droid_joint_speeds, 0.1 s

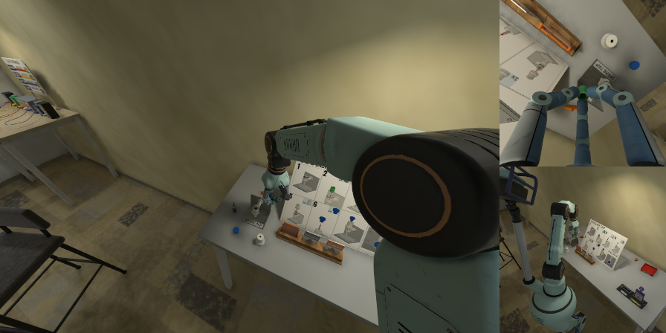R joints -23 23 90 -4 60 -58, 475 196 158, 0 0 -100, 13 99 0, 13, tips 0 -15 146, 14 8 146, -12 6 146. Torso joints 267. Base. Camera 57 223 666, 76 11 -65, 15 -99 0

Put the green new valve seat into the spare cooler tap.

[-0.23, 0.21, -0.31, -0.01, 0.12, 0.05, 1.00, 0.000, 0.000, 0.000, 0.000, 0.000, 0.000, 0.000, 0.000, 0.000, 0.000, 0.000, 0.000, 0.00]
